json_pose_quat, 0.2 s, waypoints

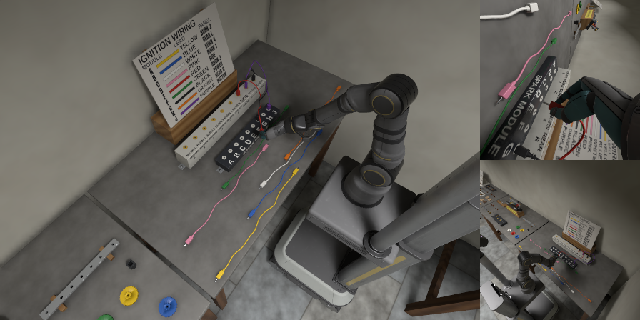R 478 17 963, 72 -22 -66, 32 95 4, 0, tips 13 32 104, 13 51 105, 5 38 53. Base. Camera 149 630 1873, 31 -43 -85, -81 -59 1
{"arm": {"position": [0.478, 0.017, 0.963], "rotation": [0.411, 0.157, 0.897, -0.051], "gripper": 0.000, "thumb": [0.013, 0.032, 0.104], "index": [0.013, 0.051, 0.105], "middle": [0.005, 0.038, 0.053]}, "base": [0.000, 0.000, 0.000]}

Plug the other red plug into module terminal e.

{"arm": {"position": [0.501, 0.014, 0.959], "rotation": [0.452, 0.121, 0.882, -0.058], "gripper": 0.001, "thumb": [0.015, 0.053, 0.094], "index": [0.017, 0.030, 0.095]}}
